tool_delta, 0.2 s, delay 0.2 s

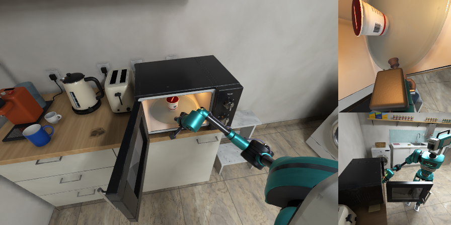R 9 575 573, -38 60 71, 79 61 -9, 40. Camera 1492, -3 67 74, 100 5 0

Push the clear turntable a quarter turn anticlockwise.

R531535496492509509500
